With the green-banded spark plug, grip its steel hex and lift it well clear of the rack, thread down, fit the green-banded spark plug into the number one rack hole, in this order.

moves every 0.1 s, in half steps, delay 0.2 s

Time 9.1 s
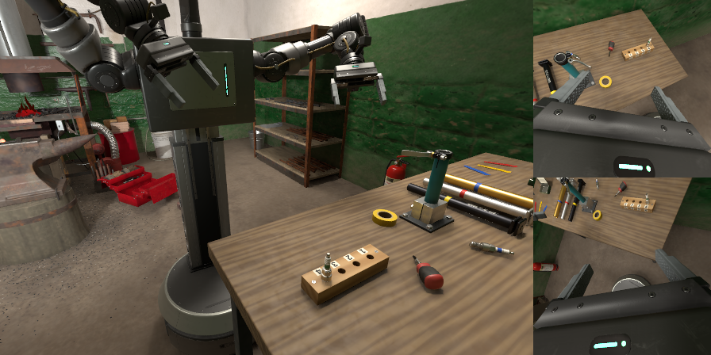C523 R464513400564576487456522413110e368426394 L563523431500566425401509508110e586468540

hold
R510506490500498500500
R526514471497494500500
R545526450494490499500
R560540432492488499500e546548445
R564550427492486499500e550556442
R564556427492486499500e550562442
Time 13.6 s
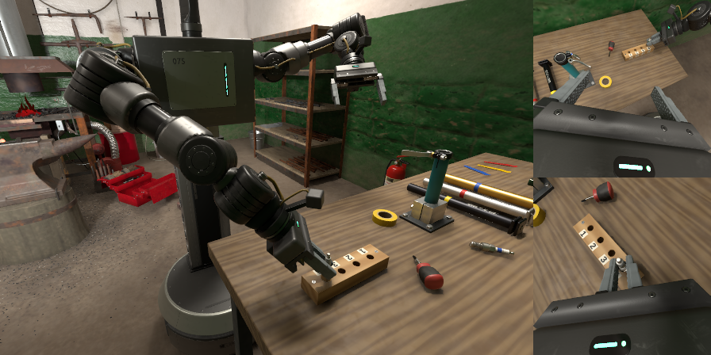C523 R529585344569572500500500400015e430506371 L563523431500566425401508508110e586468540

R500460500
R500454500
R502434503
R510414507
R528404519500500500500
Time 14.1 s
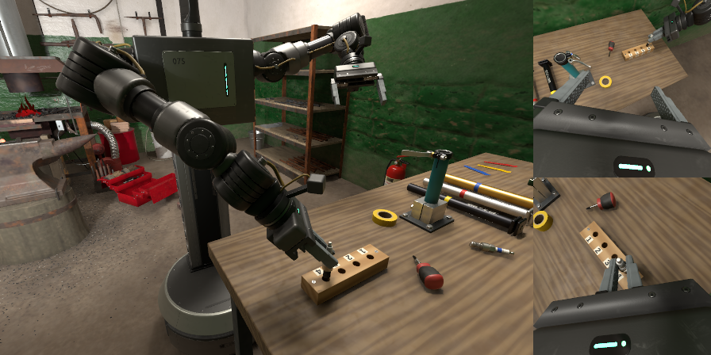C523 R529578344569572500500500400015e428501370 L563523431500566425401508508110e586468540

R549410531
R569432541
R583456547
R580476546
R568488540
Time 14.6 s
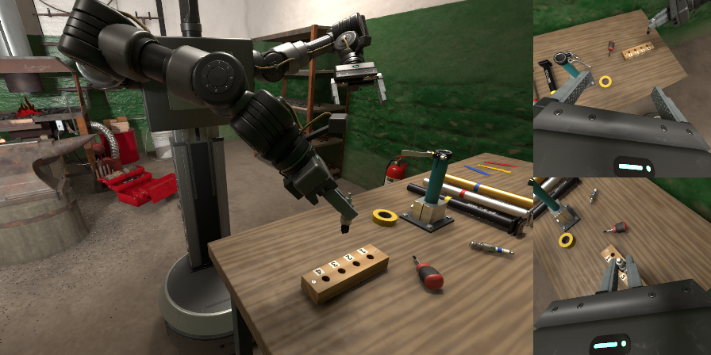C523 R539556350569572500500500400015e434487374 L563523431500566425401509508110e586468540

R547496528
R529498516
R513498508
hold
hold
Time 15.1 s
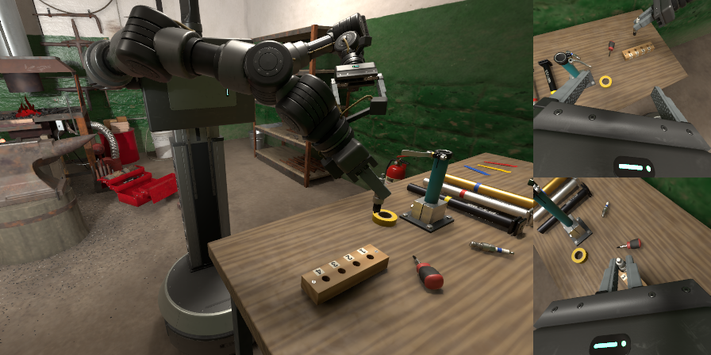C523 R555553359569572500500500400015e449489385 L564523431500566425401508508110e586468540

hold
R499520498
R499542498
R500568500
R502580499499500498500
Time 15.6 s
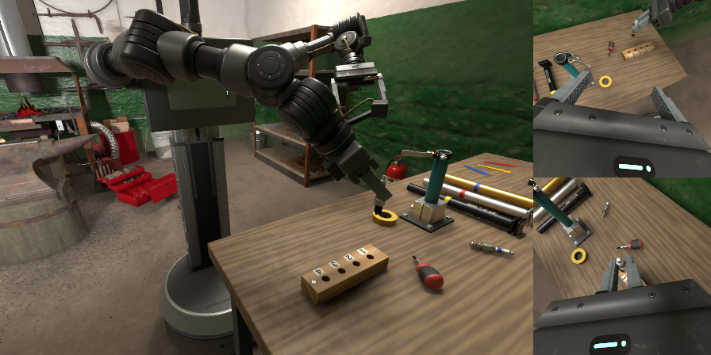C523 R555557359569572500500500400015e449492385 L563523431500566425401508508110e586468540

R501582502
R500568500
R499548498
R498532501
R498518501
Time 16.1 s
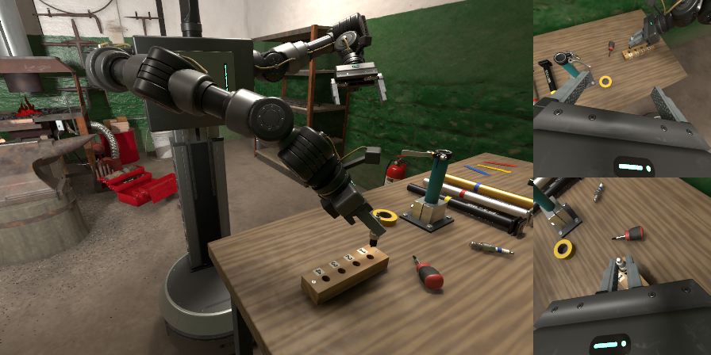C523 R555575359570572500500499400015e451506388 L564523431500566425401508508110e586468540

R500510500
R499504498
hold
hold
hold
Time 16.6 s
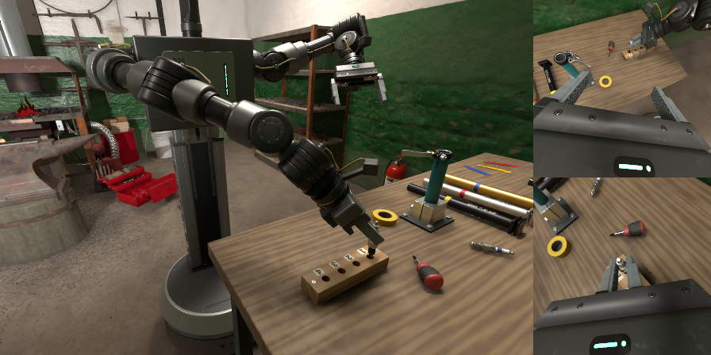C523 R555578359570572500500499400015e452509388 L564523431500566425401508508110e586468540

hold
R500504500
R500510500
R498514501
R498512501
R500514500
R500516500
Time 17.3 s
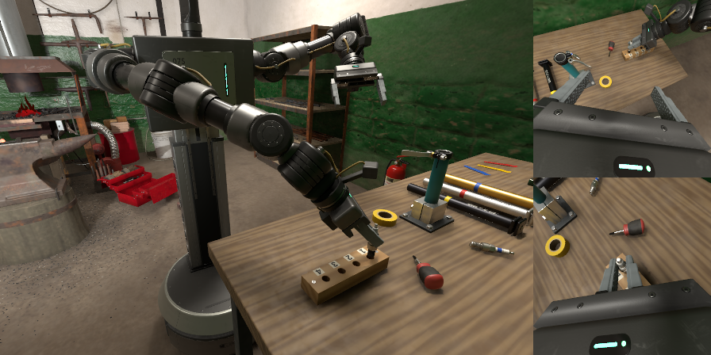C523 R555580359570572500500499400015e452510389 L564523431500566425401508508110e586468540

R500518500
R500516500
R500514500
R500512500
hold
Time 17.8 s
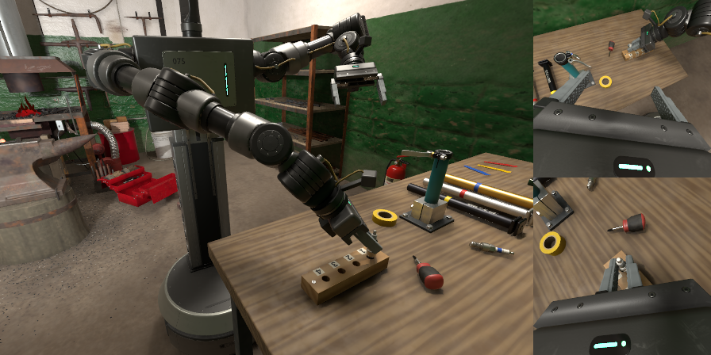C523 R555584359570572500500499400015e454514391 L564523431500566425401508508110e586468540

hold
hold
R499502498500500500529
hold
hold
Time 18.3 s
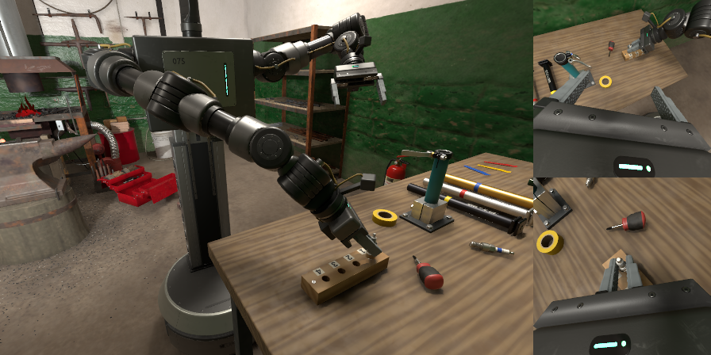C523 R555585359570571500500499400015e454515392 L563523431500566425401509508110e586468540

hold
hold
hold
R493490500
R478474501
R459450498
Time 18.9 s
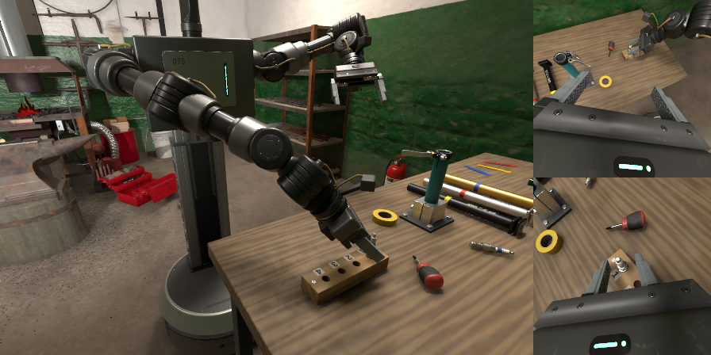C523 R555585359570571500500499400044e454515392 L563523431500566425401508508110e586468540

R446426500
R444410501
R448404503
R460418502
R474436501
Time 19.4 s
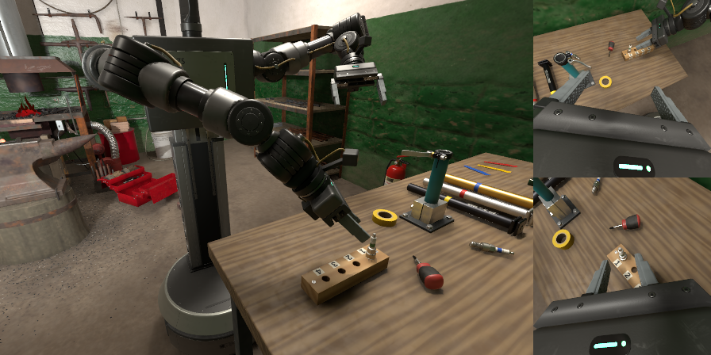C523 R545571359570571499500499400044e439498377 L563523431500566425401508508110e587469540

R486464501
R496482501
hold
hold
hold
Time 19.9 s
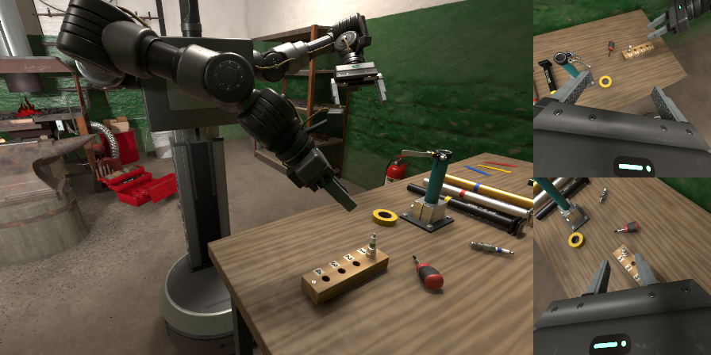C523 R539557359570571500500499400044e431486372 L563523431500566425401508508110e586468540

hold
hold
hold
hold
hold
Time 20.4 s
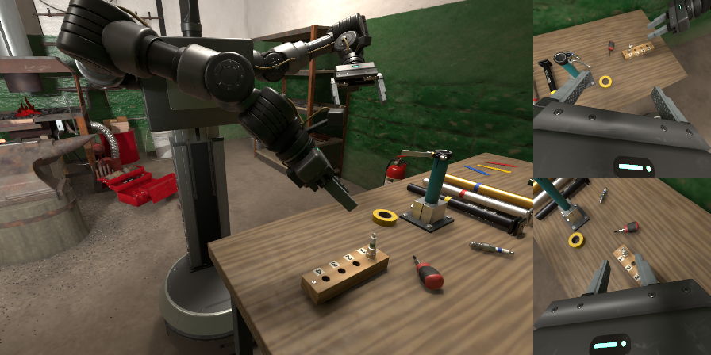C523 R539557359570572500500499400044e431486372 L563523431500566425401508508110e586468540

hold
hold
